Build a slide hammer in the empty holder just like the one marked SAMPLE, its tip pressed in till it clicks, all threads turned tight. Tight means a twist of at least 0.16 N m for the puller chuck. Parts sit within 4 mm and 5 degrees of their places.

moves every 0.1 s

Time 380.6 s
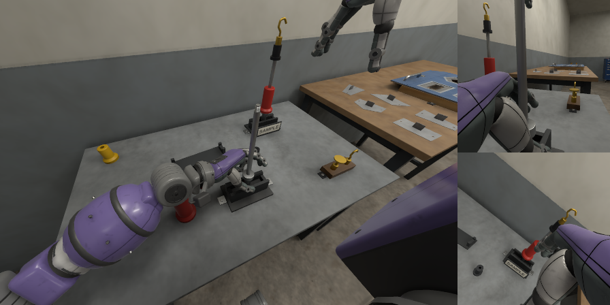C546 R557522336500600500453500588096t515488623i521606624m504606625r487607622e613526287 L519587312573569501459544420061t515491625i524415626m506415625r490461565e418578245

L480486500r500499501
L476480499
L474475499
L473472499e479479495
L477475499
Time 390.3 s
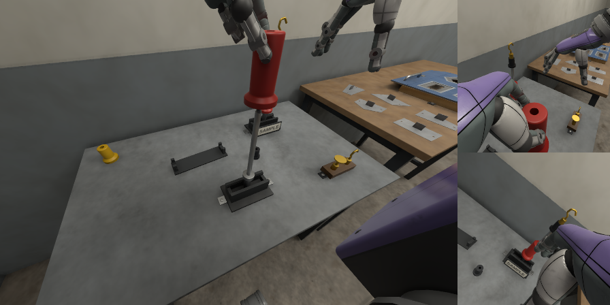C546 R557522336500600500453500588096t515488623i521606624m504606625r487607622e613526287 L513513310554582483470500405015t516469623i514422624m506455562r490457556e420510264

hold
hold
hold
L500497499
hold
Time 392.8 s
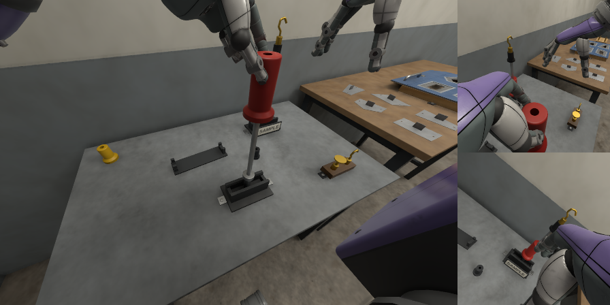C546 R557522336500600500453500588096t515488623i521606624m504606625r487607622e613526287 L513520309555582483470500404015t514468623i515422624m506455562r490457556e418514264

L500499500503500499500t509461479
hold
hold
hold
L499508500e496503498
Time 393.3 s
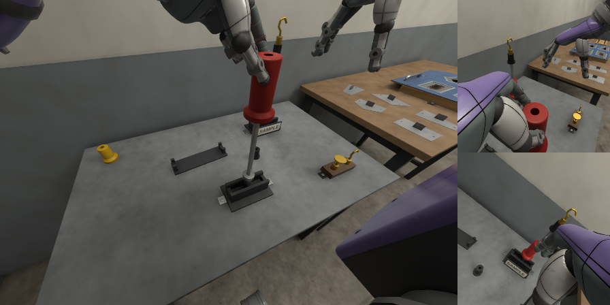C546 R557522336500600500453500588096t515488623i521606624m504606625r487607622e613526287 L513520309555582485470502405015t515469623i515422624m506455562r490457556e418515264

L499520500e494508498
L499533500
L500540500
L500545500
L499545499
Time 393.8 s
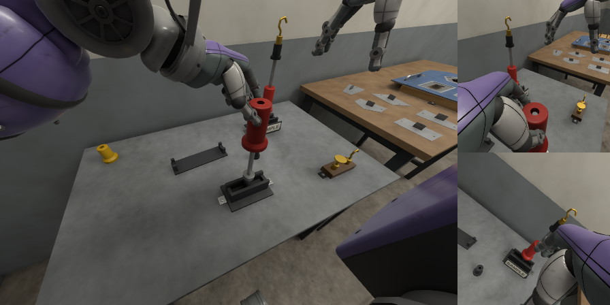C546 R557521336500600500453500588096t515488623i521606624m504606625r487607622e613526287 L513540310555582485470502405015t515469623i515422624m506455562r490457556e414524263

L499545499
L500545499e496525496
L500541500e497522496
L500536500e498521496
L500525499e499516497
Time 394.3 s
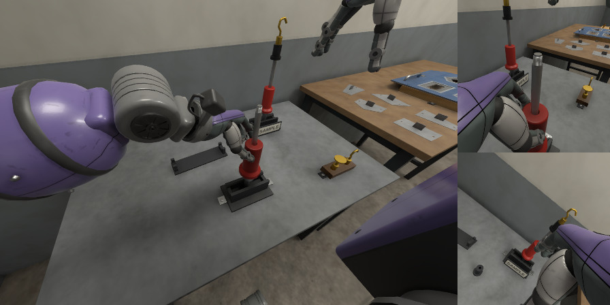C546 R557522336500600500453500588096t515488623i521606624m504606625r487607622e613526287 L513563309555582485470502405015t515469623i515422624m506455562r490457556e412538261

L499513499e500509498
L499505500e500503499
Le500499500
hold
hold
L500500499t504469486i506543484
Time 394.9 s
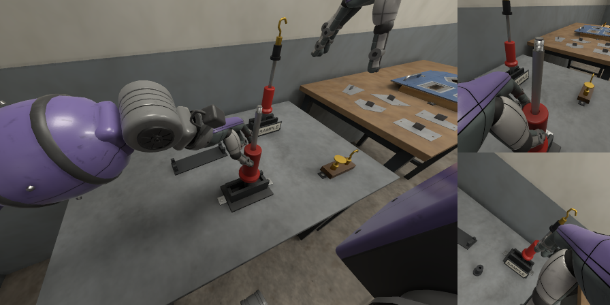C546 R557522336500600500453500588096t515488623i521606624m504606625r487607622e613527287 L513566310555582485470502405015t516469623i515422624m506455562r490457556e412541260

Lt501489497i501516498
L500500500t500501500i500499500
Li500498500
Lt500500499i500497500
Lt500501500i500498500
Lt500506500i500494500m500501502r500501502
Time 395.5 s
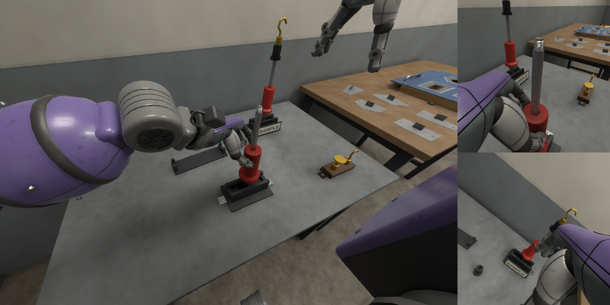C546 R557522336500600500453500588096t515488623i521606624m504606625r487607622e613527287 L513566310555582485470503405020t515472623i515419624m506455562r490457556e412541261

Lt500520501i500489501m500501506r500501505
Lt500522501i500488501r500501505
Lt500516501i500493501m500500506r500501505
Li501499500m500500506r500501505
Lt500501500i501503500m500500505r500501504
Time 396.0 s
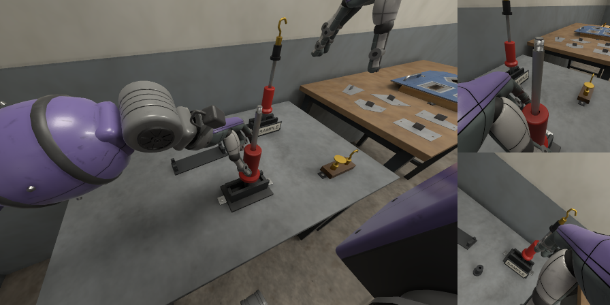C546 R557522336500600500453500588096t515488623i521606624m504606625r487607622e613527287 L513566310555582485470502405047t515494625i515407626m506456570r490459563e412541261

Li500504500m500500504r500501503
Li500504500
Lm500500502
hold
hold
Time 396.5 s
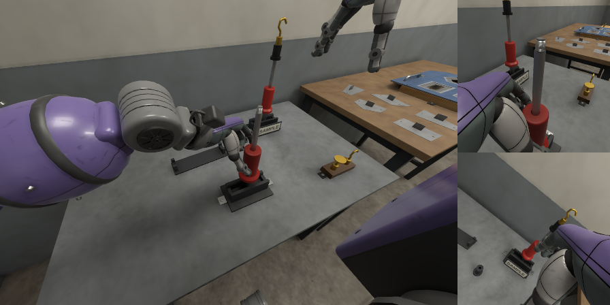C546 R557522336500600500453500588096t515488623i521606624m504606625r487607622e613526287 L513566310555582485470502404044t515494624i515412625m506456574r490460566e412541260

hold
L499500500m500500501
L491498502
L483496505
L477495507
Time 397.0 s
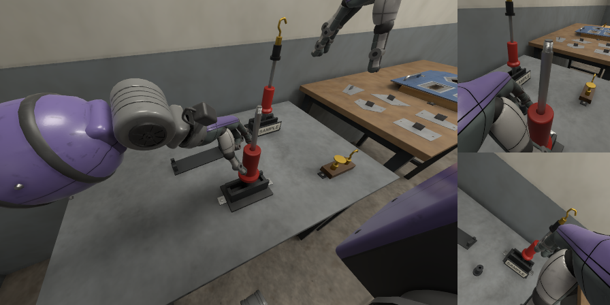C546 R557522336500600500453500588096t515488623i521606624m504606625r487607622e613526287 L511565310555582485470502405044t515494624i515413625m506456575r490460566e410541259

L475493507m500500499
L471490508
L470487508
L474488507
L480490505
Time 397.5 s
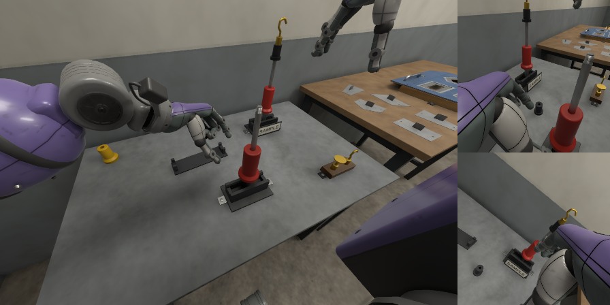C546 R557522336500600500453500588096t515488623i521606624m504606625r487607622e613527287 L496560314555582485470503405044t515494624i515413625m506456574r490460566e404539253

L489495503
L496498501
hold
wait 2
Ri501500500r500492501
Ri502500500m501500500r500462496
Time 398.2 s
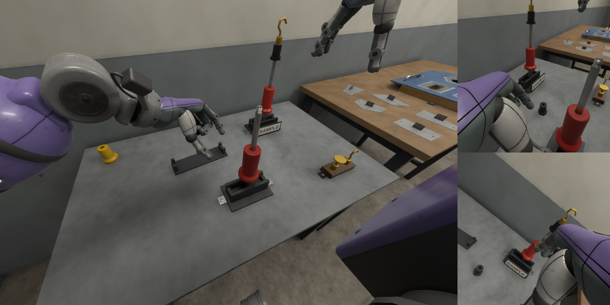C546 R557522336500600500453500588096t515488623i521606624m504606625r487605622e613526287 L493558315555582485470502405044t515494624i515413625m506456574r490460566e403538252

Rm502500500r502437471
Ri502500500m502500500r502445450
Rr503470453
Rr501494471
hold
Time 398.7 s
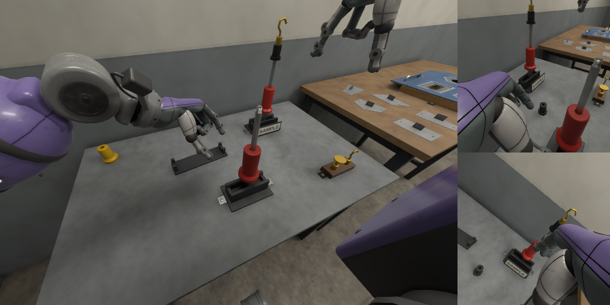C546 R557522336500600500453500588096t515488623i524605624m506606625r490540570e613526287 L493558315555582485470502405044t515494624i515413625m506456574r490460566e403538252

Rr500501495
R497505501500499500500t500505501i500492501m500494500
R491515503500497500500t500511501i500486501m500489500
R484527506500495500500t500511501i500486501m500488500
R478537509500493500500t500513500i500489500m500488500
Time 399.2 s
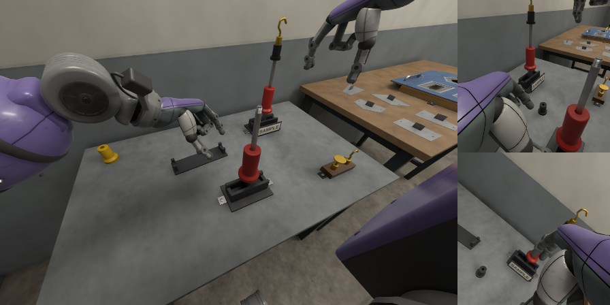C546 R552529338500600500449500586080t515498624i524591626m506595625r490541566e613529287 L493558315555582485470502405044t515494624i515413625m506456574r490460566e403538252

R474543510500492500500t500513500i500489500m500488500
R473546510500492500500t500513500i500489500m500488500
R474545510500492501500t500512500i500491500m500488500
R474545510500492501500t500505500m500495500
R473545510500491501500t500503500i500497500m500495500
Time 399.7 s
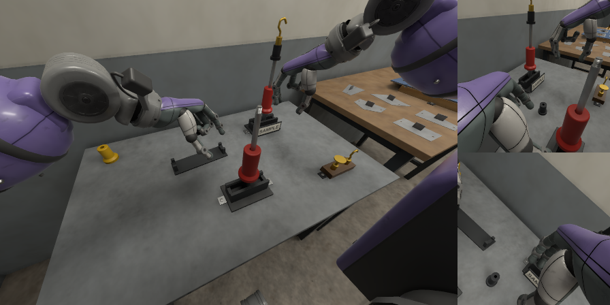C546 R539553343500600499437501577050t515514624i524578626m506580625r490541566e613534288 L493558315555582485470502405044t515494624i515413625m506456574r490460566e403538252

R473545510500491500500t500501500i500498500m500498500
R475544510501492500500t501512499i499493499m500493499r500500498
R477543510501493501500t500501500i500499500m500499500r500500499
R481544508501494501500t499500500i500501500e487466512
R486543506500496501500t499496500r500500501e486473513
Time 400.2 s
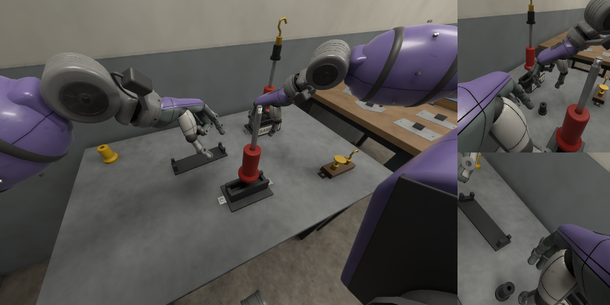C546 R528574347500600500427501569043t515518624i523575625m506576625r490541565e609520292 L493558315555582485470502405044t515494624i515413625m506456574r490460566e403538252

R492539504e488487512
R497531502500499501500i500501500
R499520500
R500509500 L500500500
hold
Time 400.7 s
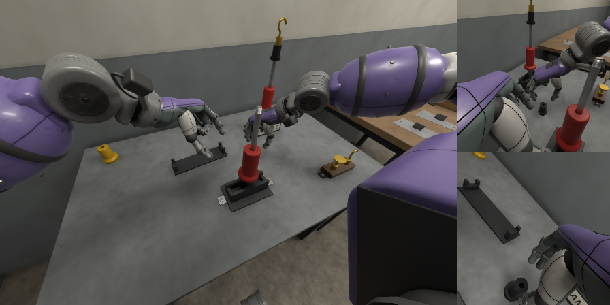C546 R525588348500600499426500567045t515517624i524577625m506577625r490541566e605516296 L493558315555582485470502405044t515494624i515413625m506456574r490460566e403538252

hold
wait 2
R500509500
R501519500
R501523500
R500520500501500500500
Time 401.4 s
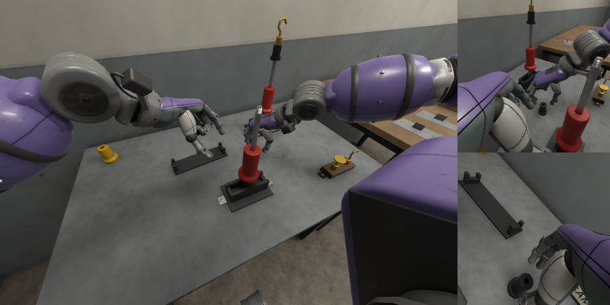C546 R526594348500600499426500567046t515517624i524577625m506577625r490541566e604517298 L493558315555582485470502405044t515494624i515413625m506456574r490460566e403538252

R500517499
R500513499
R500507500
hold
hold
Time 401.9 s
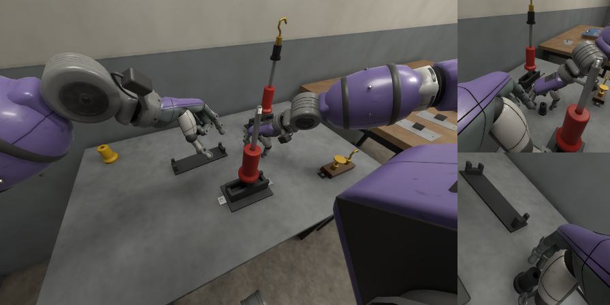C546 R526599348500600500426499567046t515517624i524577625m506577625r490541566e602517299 L493558315555582485470502405044t515494624i515413625m506456574r490460566e403538252

hold
Rt500505500i500495500m500495500
hold
Ri500495500m500495500
Rt500504500i500495500m500495500
Ri500495500m500495500
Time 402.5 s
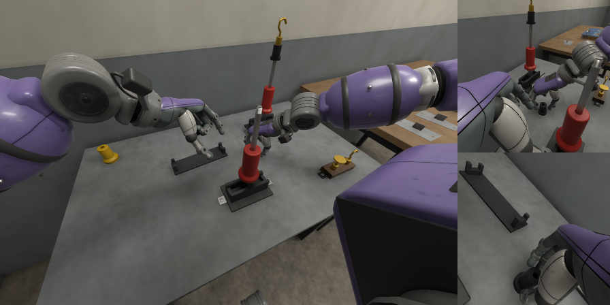C546 R526599348500600500426499567035t515522624i524571625m506572625r490541566e602517299 L493558315555582485470502405044t515494624i515413625m506456574r490460566e403538252

Rt500503500i500495500m500495500
Rt500503500i500495500m500495500
Rt500503500i500495500m500495500
Rt500504500i500494500m500495500
Rt500504500i500494500m500495500
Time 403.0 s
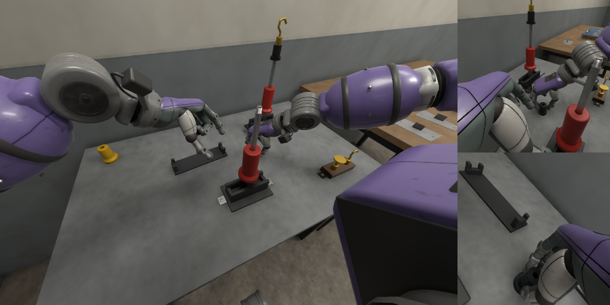C546 R526599348500600500426499567022t515527624i524563626m506563626r490541566e602517299 L493558315555582485470502405044t515494624i515413625m506456574r490460566e403538252

Rt500504500i500494500m500495500
Rt500502499i500497499m500498499
Rt501511497i499495498m500496497r500500498
Rt502519494i498492497m500493496r500500497
R500496500t502522493i498491496m500491496
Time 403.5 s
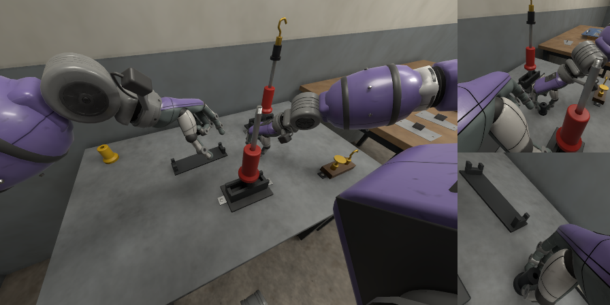C546 R526599348500600500426500567018t515528624i524561625m506561625r490541564e602517299 L493558315555582485470502405044t515494624i515413625m506456574r490460566e403538252

R500489500i498490497r500500497
R500479500t502520494i498489496m500490496r500500497
R499469500
R498459496500497500500r500500497
R497452491500493499500
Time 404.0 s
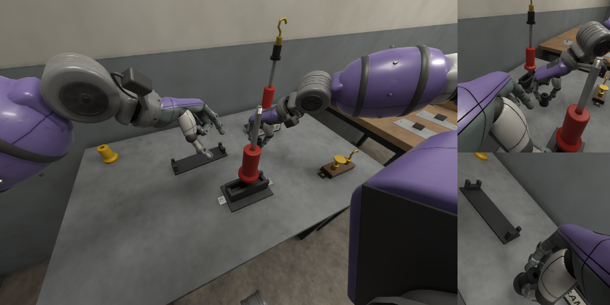C546 R526587348500600501425499566017t515529624i524561625m506561625r490541560e606517295 L493558315555582485470502405044t515494624i515413625m506456574r490460566e403538252

R496447487500489500500
R495446485500488500500r500501497
R495445484499487500500
R495445483499487499500
R494446483500487500500
